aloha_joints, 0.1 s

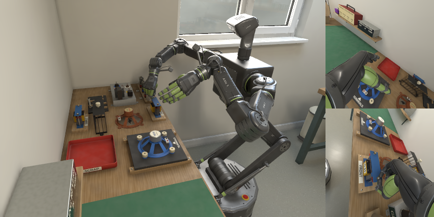R joints 108 63 -114 108 107 -44 -20, 465 -214 89, 0 -1 -100, 54 84 -1, 0, tips 17 37 106, 19 56 108, 7 44 63, -10 41 57, -21 41 52. L joints 81 48 -50 131 43 -103 133, 499 173 321, 66 -51 -56, -61 -79 1, 96, tips 15 12 123, 21 -106 124, 4 -106 125, -13 -107 122, -28 -104 102. Torso joints 316. Base. Camera 751 971 698, -25 -84 -49, -96 28 2
[1.419, 0.841, -0.870, 2.292, 0.745, -1.798, 2.313, 1.00, 0.015, 0.012, 0.123, 0.021, -0.106, 0.124, 0.004, -0.106, 0.125, -0.013, -0.107, 0.122, -0.028, -0.104, 0.102, 1.889, 1.091, -1.998, 1.893, 1.861, -0.775, -0.341, 0.00, 0.017, 0.037, 0.106, 0.019, 0.056, 0.108, 0.007, 0.044, 0.063, -0.010, 0.041, 0.057, -0.021, 0.041, 0.052, 0.316, 0.000, 0.000, 0.000]

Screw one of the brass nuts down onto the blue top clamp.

[1.421, 0.840, -0.870, 2.291, 0.745, -1.799, 2.313, 1.00, 0.015, 0.012, 0.123, 0.021, -0.106, 0.124, 0.004, -0.106, 0.125, -0.013, -0.107, 0.122, -0.028, -0.104, 0.102, 1.969, 1.111, -2.088, 2.026, 1.515, -0.725, 0.239, 0.00, 0.020, 0.054, 0.094, 0.022, 0.038, 0.094, 0.007, 0.044, 0.063, -0.010, 0.042, 0.057, -0.021, 0.041, 0.052, 0.316, 0.000, 0.000, 0.000]
